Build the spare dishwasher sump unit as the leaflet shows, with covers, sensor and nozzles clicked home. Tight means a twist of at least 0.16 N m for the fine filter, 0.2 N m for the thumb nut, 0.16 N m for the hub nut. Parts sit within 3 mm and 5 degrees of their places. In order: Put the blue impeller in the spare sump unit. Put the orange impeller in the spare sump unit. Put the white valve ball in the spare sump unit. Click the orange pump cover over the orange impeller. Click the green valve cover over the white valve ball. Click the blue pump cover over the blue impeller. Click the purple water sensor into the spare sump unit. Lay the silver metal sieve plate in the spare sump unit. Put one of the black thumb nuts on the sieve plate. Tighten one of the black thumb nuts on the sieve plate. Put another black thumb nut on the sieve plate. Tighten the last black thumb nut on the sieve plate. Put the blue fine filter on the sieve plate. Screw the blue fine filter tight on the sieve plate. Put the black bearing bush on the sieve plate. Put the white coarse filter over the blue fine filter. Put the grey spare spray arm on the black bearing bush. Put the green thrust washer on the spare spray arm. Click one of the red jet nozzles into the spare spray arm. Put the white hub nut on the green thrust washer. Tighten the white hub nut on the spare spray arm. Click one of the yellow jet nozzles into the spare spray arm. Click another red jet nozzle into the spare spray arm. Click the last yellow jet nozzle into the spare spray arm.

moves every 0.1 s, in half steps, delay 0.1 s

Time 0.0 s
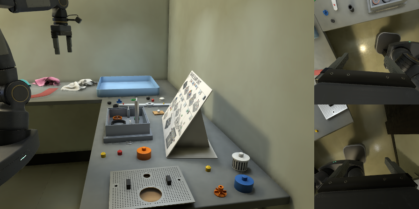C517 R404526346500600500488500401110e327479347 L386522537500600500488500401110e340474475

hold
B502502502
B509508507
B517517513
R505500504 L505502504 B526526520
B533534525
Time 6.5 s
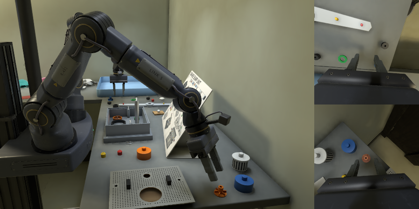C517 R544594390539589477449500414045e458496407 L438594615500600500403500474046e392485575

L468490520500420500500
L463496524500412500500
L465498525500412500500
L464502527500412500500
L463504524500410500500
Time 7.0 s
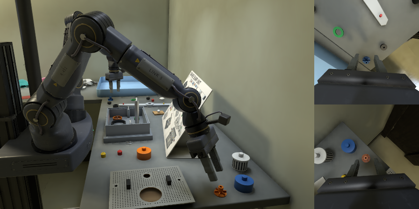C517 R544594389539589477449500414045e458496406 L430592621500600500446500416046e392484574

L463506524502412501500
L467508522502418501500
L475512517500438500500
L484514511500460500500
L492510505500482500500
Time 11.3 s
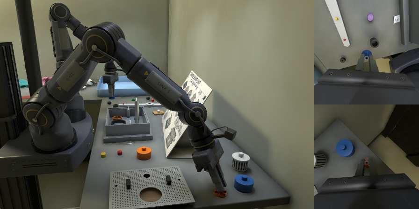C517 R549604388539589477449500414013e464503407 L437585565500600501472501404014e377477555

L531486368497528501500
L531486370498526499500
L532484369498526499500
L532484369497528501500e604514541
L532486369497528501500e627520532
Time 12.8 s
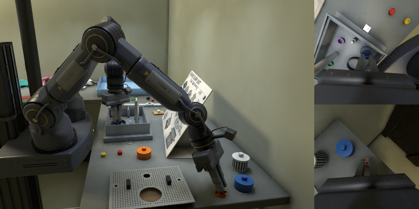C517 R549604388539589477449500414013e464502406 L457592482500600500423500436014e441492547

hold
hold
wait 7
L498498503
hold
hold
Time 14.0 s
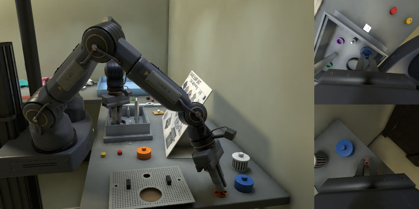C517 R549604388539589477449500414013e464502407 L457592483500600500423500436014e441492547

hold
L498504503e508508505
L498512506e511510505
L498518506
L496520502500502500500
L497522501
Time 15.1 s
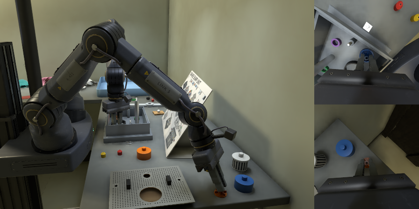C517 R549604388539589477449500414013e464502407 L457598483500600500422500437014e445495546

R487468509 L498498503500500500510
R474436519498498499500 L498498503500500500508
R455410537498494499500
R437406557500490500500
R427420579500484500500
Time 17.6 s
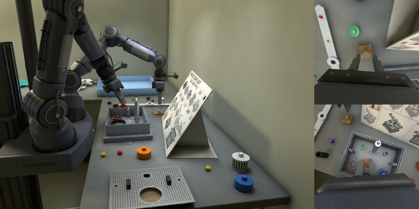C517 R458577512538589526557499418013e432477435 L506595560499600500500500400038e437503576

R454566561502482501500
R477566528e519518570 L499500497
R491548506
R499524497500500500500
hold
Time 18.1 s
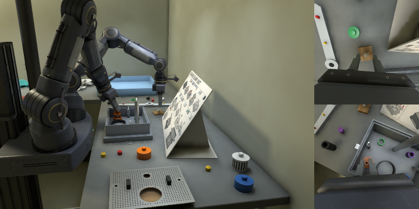C517 R452591520535589529564500423013e435480451 L506596560500600500499500400038e437503576

R499500497
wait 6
L499498494
hold
hold
hold
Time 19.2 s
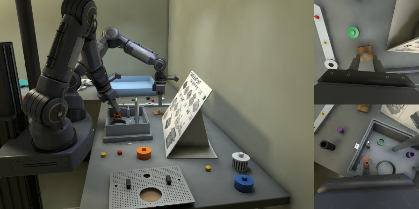C517 R452591520535589529564500423013e436480451 L506596560500600500499500400038e437503576

R499504497 L491518499498500499500e500510512
R498510496 L486540500
R498516496 L487546501
R497520498 L493534500500500500462
R499524497 L498516499
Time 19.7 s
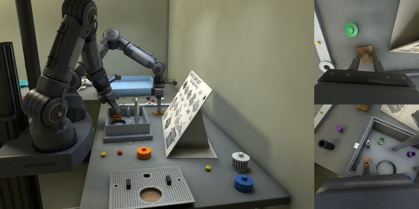C517 R452594520535589529564500423013e436481454 L504604560500600499499499400038e438506578

R499524497500498500500 L498506499
R497514498
hold
hold
hold
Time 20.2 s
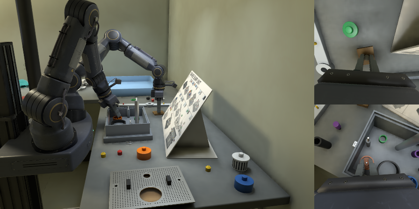C517 R452598520535589529564500423013e436482457 L504605560500600499499499400016e439507578

hold
hold
R499498497500500500510
R499498497500500500509
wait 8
R499482497 L498482496501498498500
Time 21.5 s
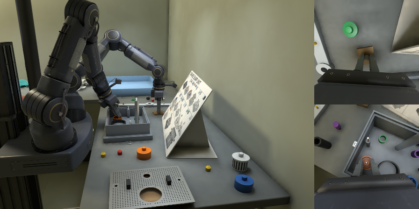C517 R452597520535589529564500423022e436482457 L504605560500600499499499400016e439507578

R500454496 L495456492
R509432475498504503500 L483434475500486500500
R524426441495508508500 L464424448500470500500
R539440411492510512518 L449430424502456501500
R548466393490512512500 L439442413502446501500
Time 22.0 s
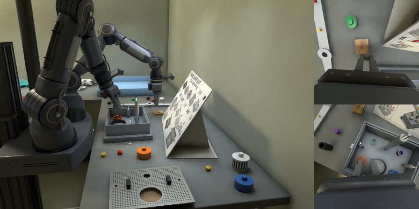C517 R457583509532592525561500420022e435478435 L498590551501600500519500402016e431496573

R552484383489514514500 L433450409499442502500
R552494383489514517500 L433456409499442502500
R552498383489514517500 L432470406499442502500e470470469
R550498385487514516500 L434494407500442500500
R552496383489516517500 L445526424500452500500
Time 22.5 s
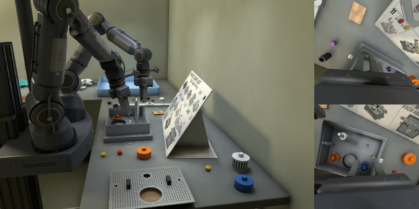C517 R471580479520597512550501413040e430478415 L480582526500600500566500425016e422486563

R552496383489514517500 L465562454500470500500
R553498384490514515500 L484572480497486501500
R553502384490514515500 L494556494
R546516392492514516500 L498530499
R541540403492512516500 L497512501
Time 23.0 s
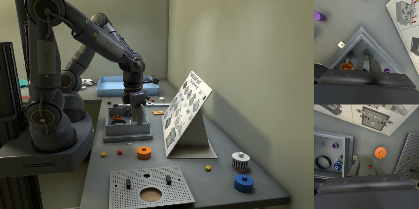C517 R485581448505600503537501407040e429480408 L476596520500600499576500435016e429488559

R530554431493508510500
R514552464497504505500
R503536488
R498518499
hold
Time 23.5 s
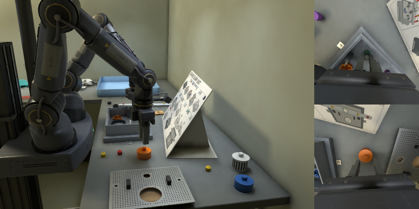C517 R489592439500600500534500406040e437483408 L476596520500600499576500435016e429488559

hold
hold
hold
L498500499
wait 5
R498498503 L499498502
hold
hold
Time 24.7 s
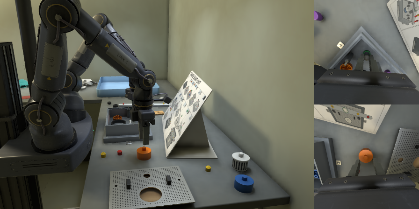C517 R489592439500600500534500406040e437483408 L476596520500600499576500435016e429488559

L497500501
hold
R497504501
R499522502 L499504502
R498540503 L499510502503498499500
R498542503 L500516500
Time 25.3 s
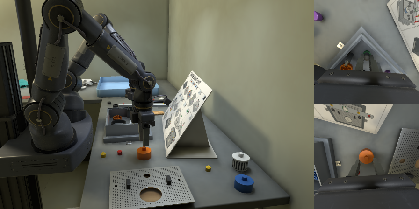C517 R489597440500600500534500406040e441484409 L476597520500600500576500435016e430488559

R497532501 L498516499500500500500
R498518499 L498510499
hold
L497500501
R497498501498500499460
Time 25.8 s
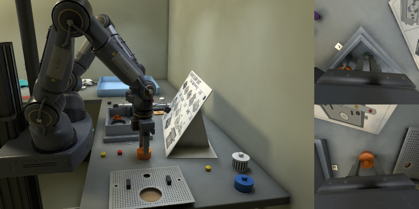C517 R489601440500600500534500406040e444486410 L476600520500600500576500435016e431489559

hold
R497498501500500500500
hold
hold
hold
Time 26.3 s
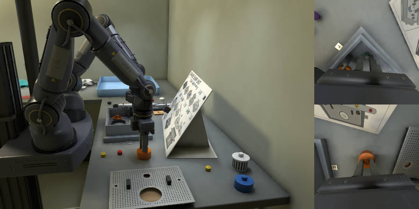C517 R489601440500600500534500406014e444485410 L476600520500600500576500435016e431489559

hold
hold
R499468502 L500498500500500500510
R498434503
R492402512500496500500 L497498501
R484390528500490500500
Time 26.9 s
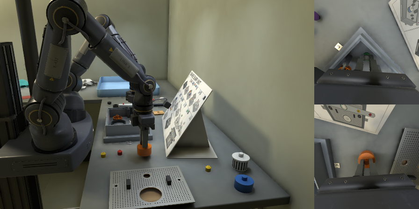C517 R489592440500600500534500406014e436482409 L476600520500600500576500435016e431489559

R471406560500478500500
R458430587500468500500 L499494502
R448460607500460500500 L499466502
R445486612500458500500 L504434505
R441498617499456502500 L523412524
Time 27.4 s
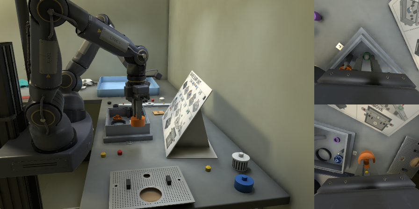C517 R479574460501600500557499418014e430479412 L476595521500600500576500435026e427487559

R443500618502456501500 L546414551500500500515
R445500619502454501500 L570448576e500512529
R445500615502456501500e551512557 L583490589
R444500616502456501500 L592514597
R443502613500456500500 L590522596
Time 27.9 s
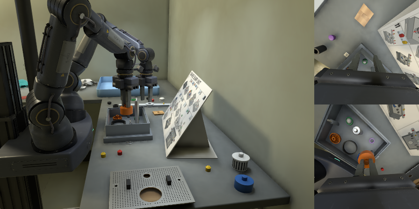C517 R463574494500600500587500451014e443482426 L495583540500600500576500435041e429491566

R443510613500456500500 L587524597
R446524610502460501500 L587524597
R457550584503468499500 L589526595
R471570555503478499500 L582526586
R486564525 L560528562
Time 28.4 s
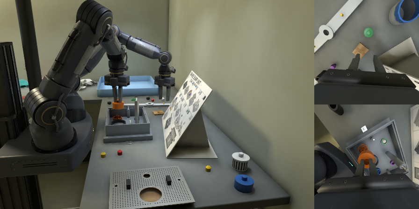C517 R452584519500600500598500481014e452488450 L518589565499600500576500435041e444506571

R495544504 L536528537
R498522496500500500500 L516516515
L503504502
hold
hold
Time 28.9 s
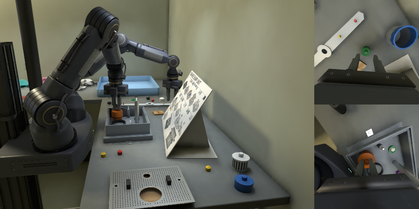C517 R451590520500600500598500482014e453490453 L523593571500600500576500435041e448511572

hold
L499498497
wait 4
R499498497
R499500494
L499496497
hold
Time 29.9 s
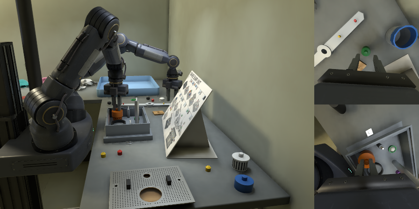C517 R451590519500600500598500482014e453490453 L523593571500600500576500435041e448511572

L498498496
R498498499
hold
hold
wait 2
R498504499 L497520501
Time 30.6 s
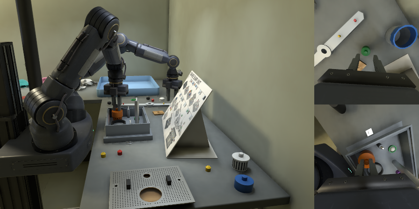C517 R451590519500600500598500482014e453490453 L523594570500600500576500435041e448511571

R498508499501500498500 L497540505
R499514497 L495542504
R499518497 L497532501500500500460
R499522497 L498518496e505514508
R498524499
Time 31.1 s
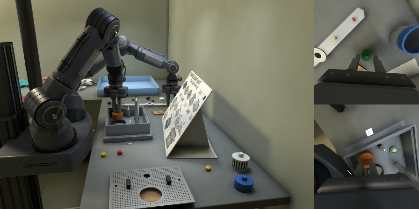C517 R451595519500600500598500482014e454491455 L523602571500600500576500435041e450515573

R497524498 L498498499
R498528496
R499528497
R499528497
hold
